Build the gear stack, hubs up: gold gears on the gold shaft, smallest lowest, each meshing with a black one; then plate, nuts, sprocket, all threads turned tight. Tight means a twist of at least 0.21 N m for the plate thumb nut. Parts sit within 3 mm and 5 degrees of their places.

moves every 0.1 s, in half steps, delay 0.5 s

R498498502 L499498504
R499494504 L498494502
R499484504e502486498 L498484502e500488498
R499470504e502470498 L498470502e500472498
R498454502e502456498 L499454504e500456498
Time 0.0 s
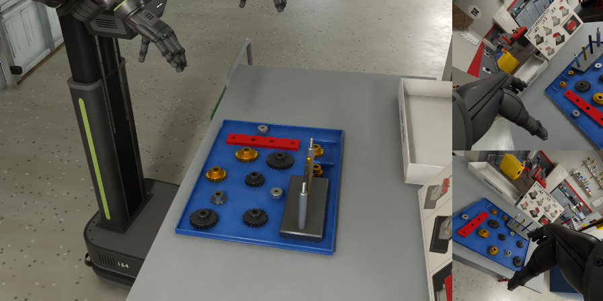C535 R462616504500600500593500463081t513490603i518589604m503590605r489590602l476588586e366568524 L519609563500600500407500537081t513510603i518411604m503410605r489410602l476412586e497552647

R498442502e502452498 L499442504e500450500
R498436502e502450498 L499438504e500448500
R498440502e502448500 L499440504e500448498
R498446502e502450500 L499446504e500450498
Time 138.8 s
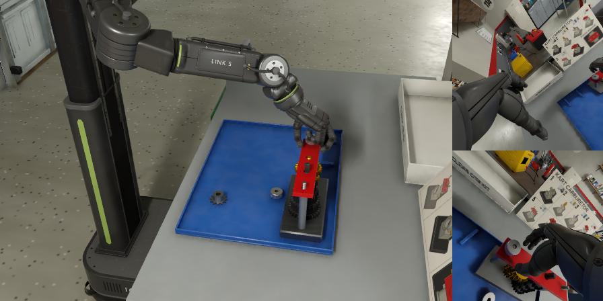C535 R542659483499600500596501473037t512514605i520563605m505564605r492534556l482533551e448592481 L532575552500600500403500522081t513510603i518411604m503410605r489410602l476412586e498518633

R527498532
R521498543
R512496549
R502496554t508504500
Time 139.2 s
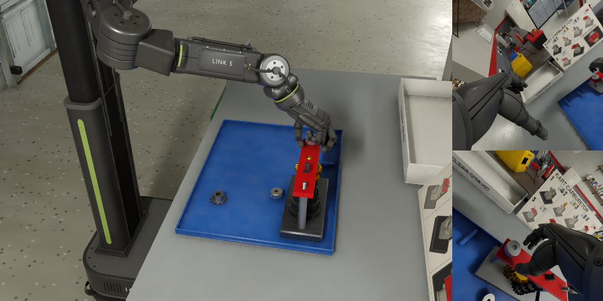C535 R542659483500600500596500473038t512514605i520564605m505564606r492534556l482533551e448592481 L532575552500600500402500522081t513510603i518411604m503410605r489410602l476412586e497518633

R479496550t511508500
R457498533t508509500
R450500506t501502500
R457500482t498499500e469486483
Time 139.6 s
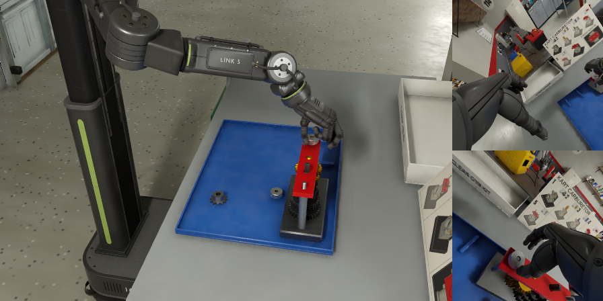C535 R547659487500600500596500473041t506511604i520564605m505564606r492534556l482533551e452593483 L532575552500600500402500522081t513510603i518411604m503410605r489410602l476412586e498518633

R470498464
R477498455m499496499
R483500454m498491498
R487500455m499490498
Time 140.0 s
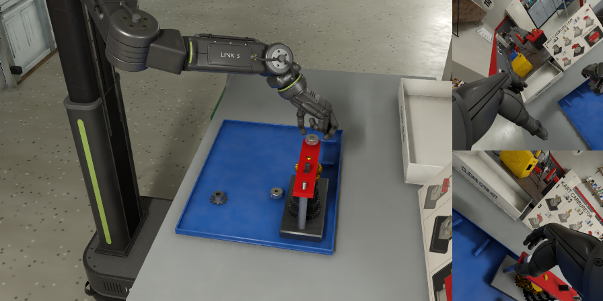C535 R544659495501600499596499473037t515515604i520564605m505564606r492534556l482533551e451594483 L532575553500600500402500522081t513510603i518411604m503410605r489410602l476412586e498518633

R507500465i498491500
R531498479i499491499m501500500
R546496499i500498500
R547496515i500501500m500502501
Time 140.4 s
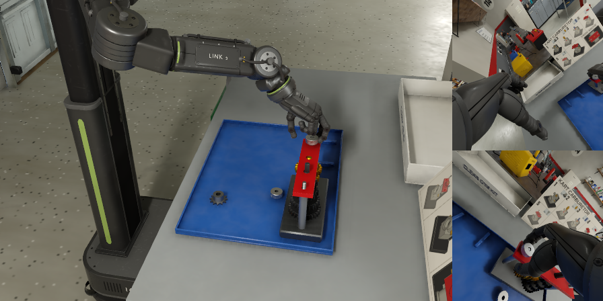C535 R539659490501600500597499474044t513514604i521569606m506572606r492534556l482533551e446592480 L532575552500600500402500522081t513510603i518411604m503410605r489410602l476412586e497518633

R533498531
R519498544
R508498549
R502498554t508504501
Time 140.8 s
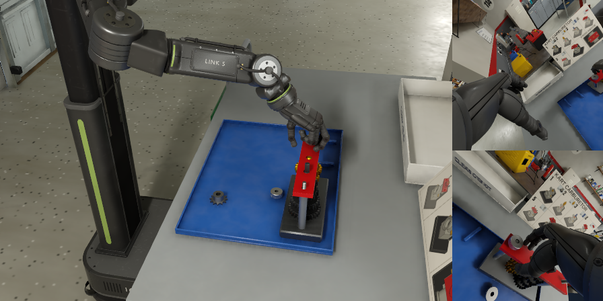C535 R540659483500600500596500473037t513514604i520563605m505563605r492534556l482533551e446591480 L531575552500600500403500522081t513510603i518411604m503410605r489410602l476412586e497518632

R481498549t510508501
R459498535t507509500e471492484
R450498506t501502500
R456498480t498499500
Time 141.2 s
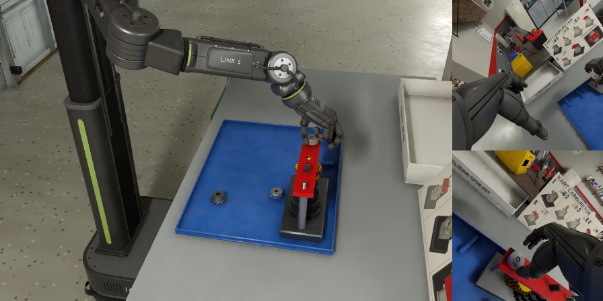C535 R547659487500600500596500473042t506510604i520564605m505565606r492534556l482533551e452593483 L532575552500600500403500522081t513510603i518411604m503410605r489410602l476412586e498518633

R468498464
R477500455
R482500452m498492498
R487500453m499490498
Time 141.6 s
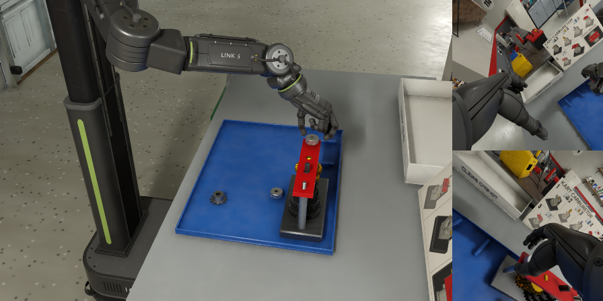C535 R544659495501600499596499473037t514515605i520564605m505565606r492534556l482533551e451594483 L532575553500600500402500522081t513510603i518411604m503410605r489410602l476412586e498518633

R506500461i497492500m500493499
R529498477i498492500m500499500
R544496499i500498500m500502501
R545496517
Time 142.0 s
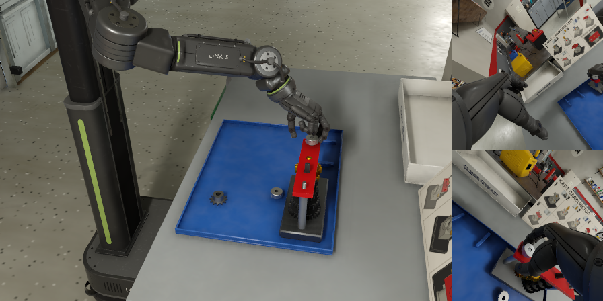C535 R539659491501600500597499474043t513514605i521567605m506572607r492534556l482533551e446592480 L532575552500600500402500522081t513510603i518411604m503410605r489410602l476412586e497518633

R534498533m500501500
R521498543i500501500
R510496549
R502498552t508505500
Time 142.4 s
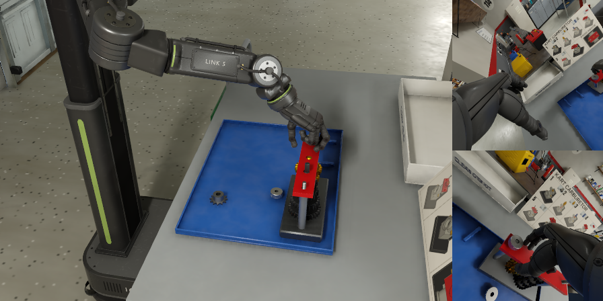C535 R540659483500600500596500473037t513514605i520564605m505562605r492534556l482533551e446591480 L531575551500600500403500522081t513510603i518411604m503410605r489410602l476412586e497518632

R481498549t512507500
R459498535t510509500e471492484
R451498508t502502500
R457498482t498499500
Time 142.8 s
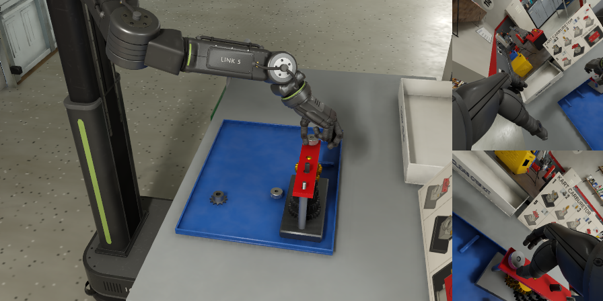C535 R547659487500600500596500473042t506510604i520564605m505564605r492534556l482533551e452593483 L532575552500600500403500522081t513510603i518411604m503410605r489410602l476412586e497518633

R468500464
R477500455
R482500448m498493499
R486500450m498490499
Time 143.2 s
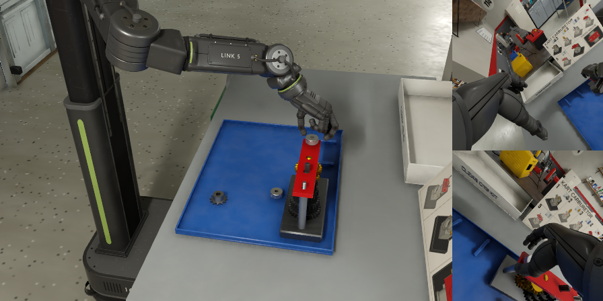C535 R544659495501600499596499473037t515515604i520564605m505564605r492534556l482533551e451594483 L532575553500600500402500522081t513510603i518411604m503410605r489410602l476412586e498518633

R506500461i497493500m499492499
R527498478i498492499m499499500
R531496493i500498499m500501500
hold
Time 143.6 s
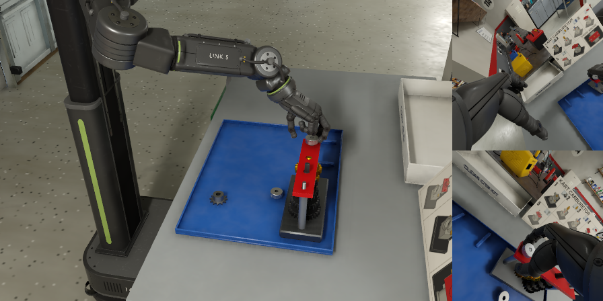C535 R539659491501600500597499474043t513514604i521566606m507573606r492534556l482533551e446592480 L532575553500600500402500522081t513510603i518411604m503410605r489410602l476412586e497518633

Ri501502500
Rm500501500
hold
R496498501
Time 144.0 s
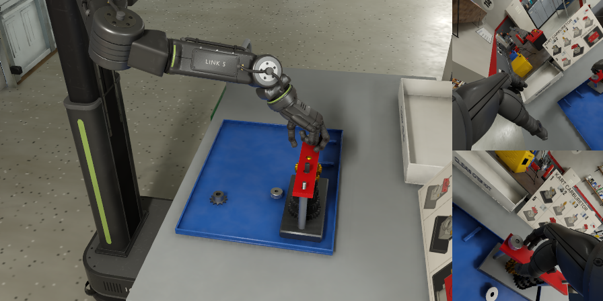C535 R540659483501600500596500473037t513514604i519564605m505562605r492534556l482533551e446591480 L531575551500600500403500522081t513510603i518411604m503410605r489410602l476412586e497518632

hold
R507498507
R520498513
R526498524
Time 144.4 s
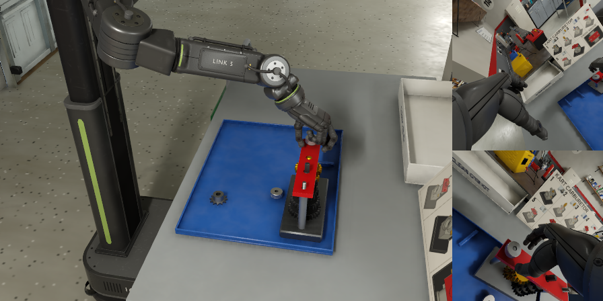C535 R543659483500600500596500473038t513514604i520565605m505564605r492534556l482533551e448592481 L532575552500600500402500522081t513510603i518411604m503410605r489410602l476412586e497518633

R522496537500500500500
R514496548
R508496553
R494496552t508505501
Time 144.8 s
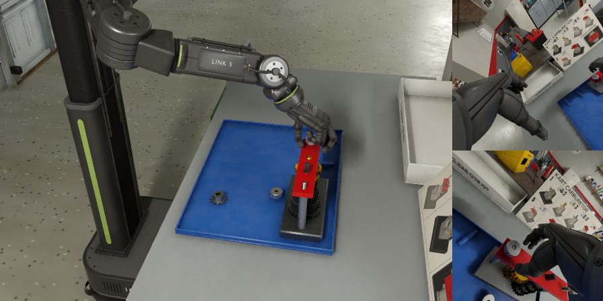C535 R543659483500600500596500473038t513514604i520565605m505565605r492534556l482533551e449592481 L532575552500600500402500522081t513510603i518411604m503410605r489410602l476412586e497518633

R468496543500500500500t510508501
R453498522t504505500e465490481
R452500493t500501500e467486481
R463498471t498499500
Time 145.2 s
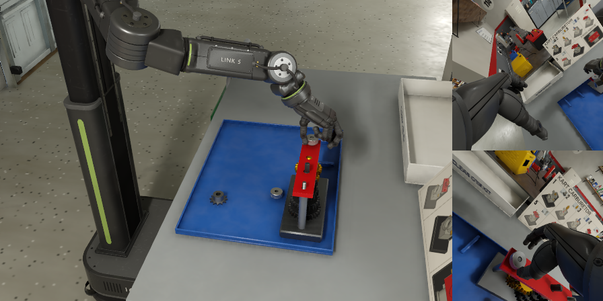C535 R546659487500600500596500473043t506510604i520565605m505565605r492534556l482533551e452593483 L532575552500600500403500522081t513510603i518411604m503410605r489410602l476412586e497518633

R473500460
R480500452m498494500
R484500452m498490499
R497500454i497495501m499489499
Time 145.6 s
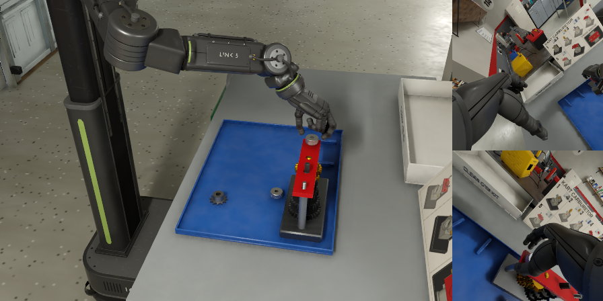C535 R543659495500600500596500474037t515515605i520565605m505565605r492534556l482533551e450593482 L533575553500600500402500522081t513510603i518411604m503410605r489410602l476412586e497518633

R519500467i496491500m500495499
R539498488i498493500m500501500
R546498507i500499500
R540496526
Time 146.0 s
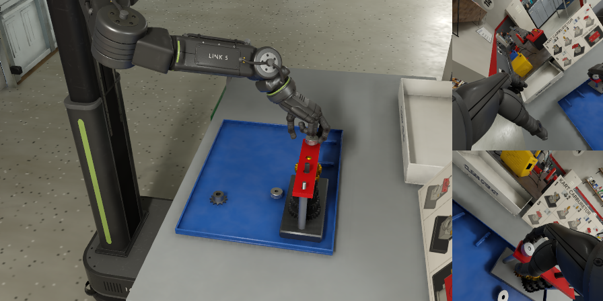C535 R539659490500600500597500475044t513514605i523569605m506572606r492534556l482533551e446591480 L533575553500600500402500522081t513510603i518411604m503410605r489410602l476412586e497518633

R527496540
R513498547i500501500
R506498552
R492496552t510506500
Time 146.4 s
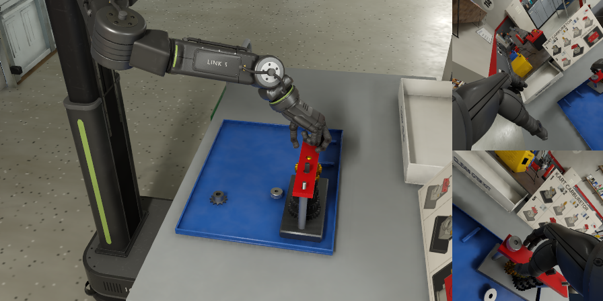C535 R541659483500600501596500474036t513514605i519563605m505562605r492534556l482533551e447591480 L531575551500600500403500522081t513510603i518411604m503410605r489410602l476412586e497518632

R469496545t511509500
R453498522t504505500
R452500493t499500500e465488481
R463498471e473484484
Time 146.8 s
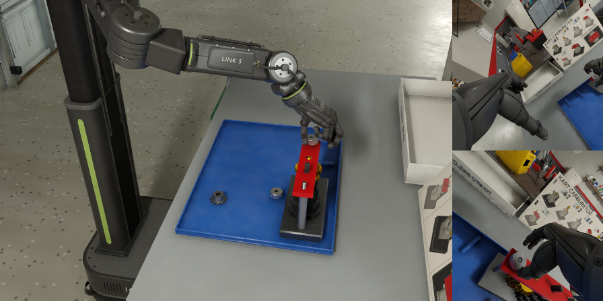C535 R547659487500600500596500473043t505509604i520564606m505564605r492534556l482533551e453593483 L532575552500600500403500522081t513510603i518411604m503410605r489410602l476412586e497518633

R473498460
R480500450
R484500450m498490498
R494500450m498489498
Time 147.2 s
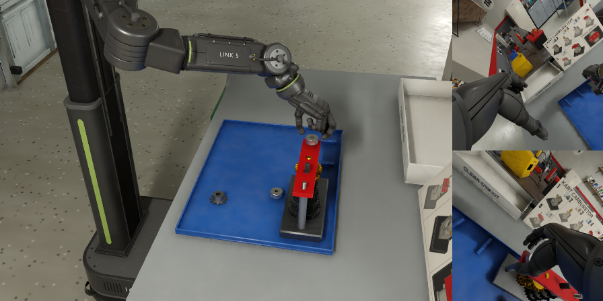C535 R543659495500600500596500474036t515515604i520564606m505564605r492534556l482533551e450593482 L533575553500600500402500522081t513510603i518411604m503410605r489410602l476412586e498518633

R519500467i497492499
R532498485i499495499m500500501
Ri500499500m500502501
R513496504
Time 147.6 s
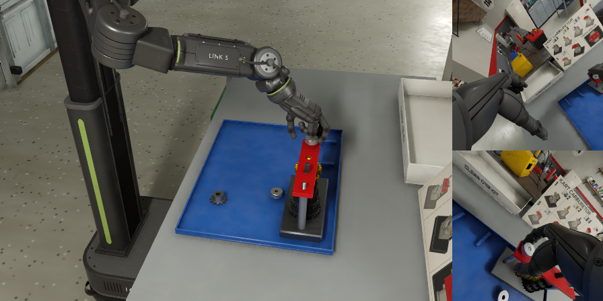C535 R539659491501600501597500475043t513514604i523567606m507573606r492534556l482533551e446591480 L532575553500600500402500522081t513510603i518411604m503410605r489410602l476412586e497518633

hold
hold
hold
hold
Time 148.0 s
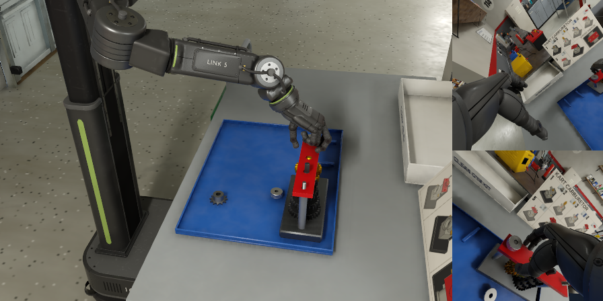C535 R541659482500600501596500474037t513514604i519564605m505562605r492534556l482533551e447591480 L531575551500600500403500522081t513510603i518411604m503410605r489410602l476412586e497518632

R512498510
R523498521
R526498534
R519498544
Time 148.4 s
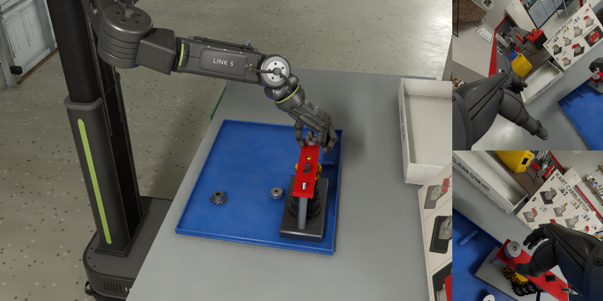C535 R543659483500600500596500473038t513514604i520564605m505564605r492534556l482533551e449591481 L532575552500600500402500522081t513510603i518411604m503410605r489410602l476412586e497518633

R512498551
R502498552t507503501
R481496549t510507501
R457498533t507508500
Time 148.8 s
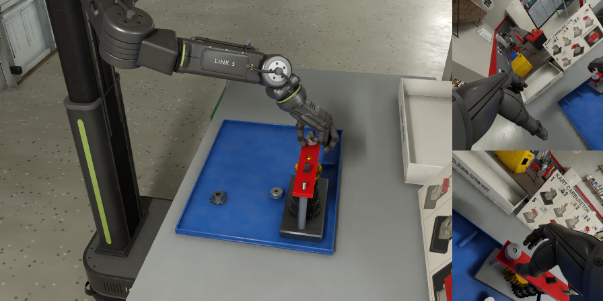C535 R544659484500600500596500473038t513514604i520564605m505564605r492534556l482533551e451592482 L532575552500600500402500522081t513510603i518411604m503410605r489410602l476412586e497518633

R450498506t501502500
R456500480t499500500
R468498464t498499500e478484487
R477500455m499496499
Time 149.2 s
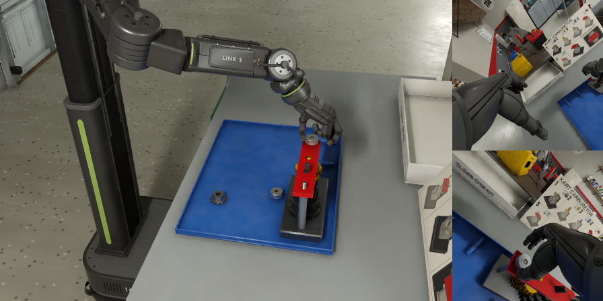C535 R547659491500600500596500474043t509509604i520564605m505564605r492534556l482533551e453593483 L532575552500600500403500522081t513510603i518411604m503410605r489410602l476412586e497518633

R482500450m498491499
R486500450m498488498
R505500455m499489498
R528500473i497490499m500497499
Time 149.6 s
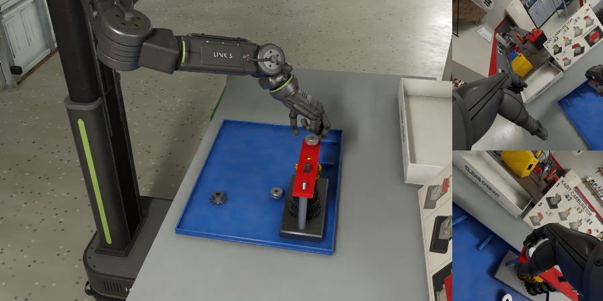C535 R540659494501600500597499474039t514515605i520564605m506568606r492534556l482533551e447593481 L532575552500600500402500522081t513510603i518411604m503410605r489410602l476412586e497518633

R544498497i499496500m500502501
R545496515498500500500i500499500m500503501
R536496535i500501500
R521496543
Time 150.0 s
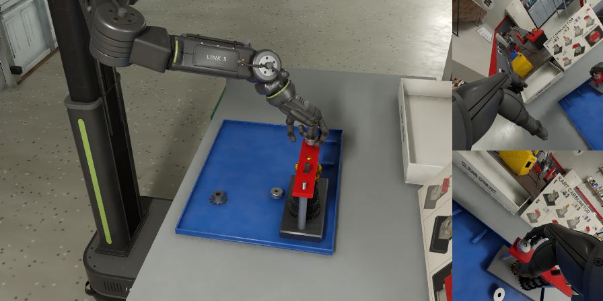C535 R538659487500600500597500474042t513514605i522572606m505565605r492534556l482533551e445590479 L533575553500600500402500522081t513510603i518411604m503410605r489410602l476412586e497518632

R510498549i500501500
R500498553t508503500
R479496550t513505501
R459496537t510508500
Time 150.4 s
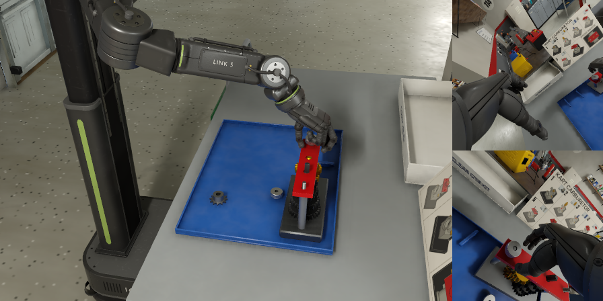C535 R544659483500600500596500474037t513514605i519563605m505564605r492534556l482533551e450592482 L532575552500600500403500522081t513510603i518411604m503410605r489410602l476412586e498518633

R451498508t502502500
R457500482t498500500
R470500462
R477500453e486488490
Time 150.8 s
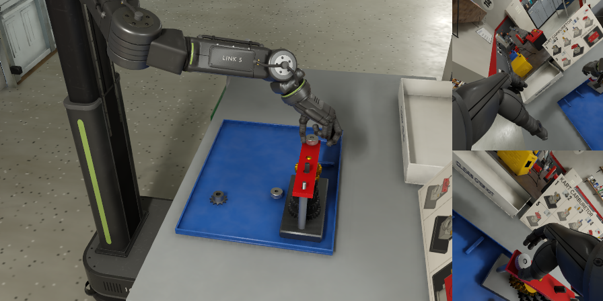C535 R546659491500600500597500474043t507509604i520564605m505564605r492534556l482533551e453593483 L531575551500600500403500522081t513510603i518411604m503410605r489410602l476412586e497518633

R482500450m498491499e489486492
R486500450m498489498
R506500459i497493500m499490498
R526498474i497491499m500498499
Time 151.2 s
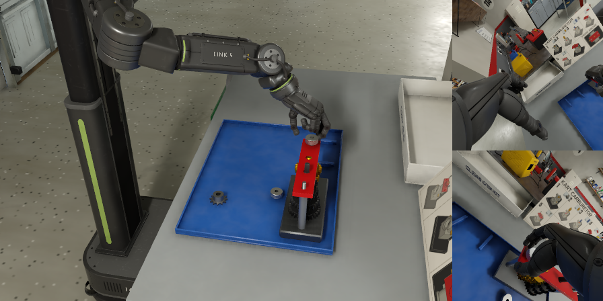C535 R540659494500600500597500474039t514515604i520564605m506568606r492534556l482533551e448592481 L532575553500600500402500522081t513510603i518411604m503410605r489410602l476412586e497518633

R531496491i499497500m500502501
Ri500501500
Ri501501500
hold
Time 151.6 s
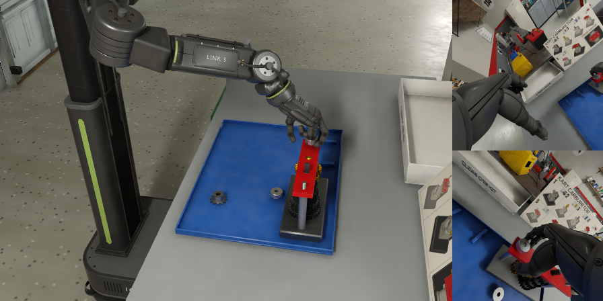C535 R538659486500600500597500474041t513514604i522572606m505565605r492534556l482533551e445590479 L533575553500600500402500522081t513510603i518411604m503410605r489410602l476412586e497518633

hold
hold
hold
R500500512500492500500
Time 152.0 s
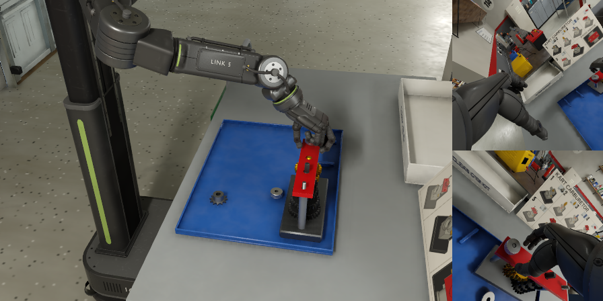C535 R542659482500600500597500474037t513514604i519564605m505564605r492534556l482533551e448591481 L532575552500600500403500522081t513510603i518411604m503410605r489410602l476412586e497518633

R501500522500482500500
R500498528500476500500
R498498529500474500500
R498498527500474500500
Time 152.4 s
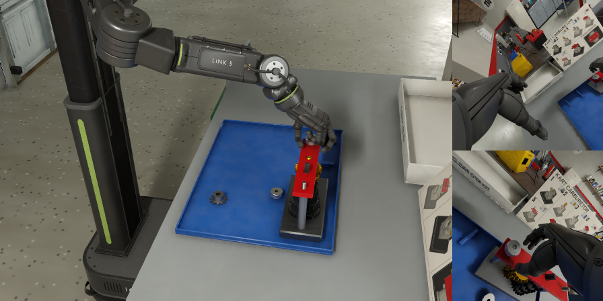C535 R542659483500600500597500474037t513514604i520564605m505564606r492534556l482533551e448591481 L532575552500600500402500522081t513510603i518411604m503410605r489410602l476412586e497518632

R498498525500476500500
R499498516
R500498510
hold
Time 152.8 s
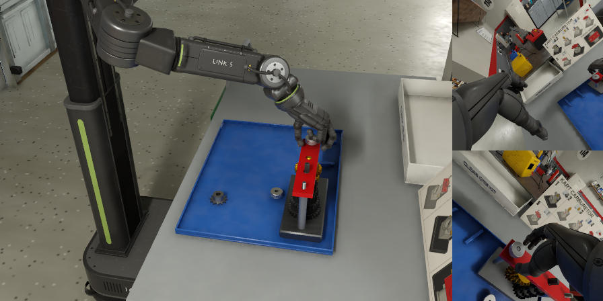C535 R543659485500600500598500482037t513514604i520564605m505564606r492534556l482533551e449591481 L532575552500600500402500522081t513510603i518411604m503410605r489410602l476412586e498518633

hold
hold
Rt500503500i500498500m500497500
Rt500509500i500492500m500491500
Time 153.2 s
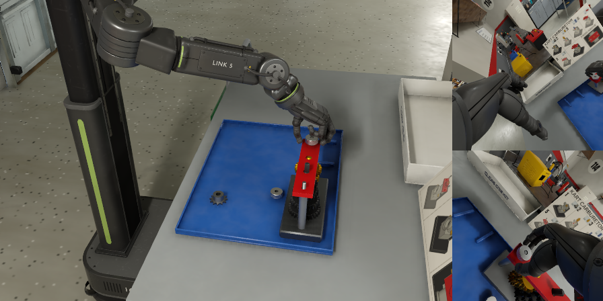C535 R542659489500600500600500496037t513514604i520564605m505564606r492534556l482533551e449591481 L532575552500600500402500522081t513510603i518411604m503410605r489410602l476412586e497518633

Rt500511500i500489500m500489500
Rt500508499i499497500m500496499r500500499l500500499
Rt501518494i499493498m500492496r500500497l500500498
Rt503528488i498488496m500487493l501500498
Rt503529487i498486495m500485493l501500498
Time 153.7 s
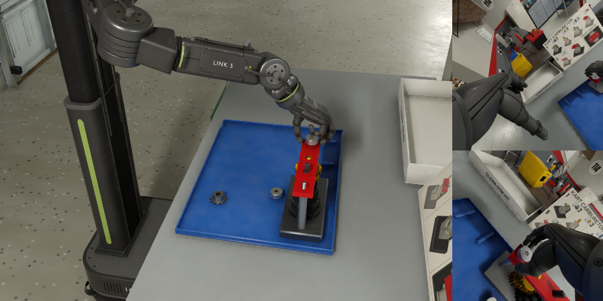C535 R543659489500600500600500497035t513516605i520563605m505563606r492534556l482533551e449591481 L532575552500600500402500522081t513510603i518411604m503410605r489410602l476412586e497518633

Rt501522492i499489497m500487495r500500498l501501498
Rt501520493i499490497m499488496r500500498
Rr500500498l500500498
Rm499489496r500500498l500500498
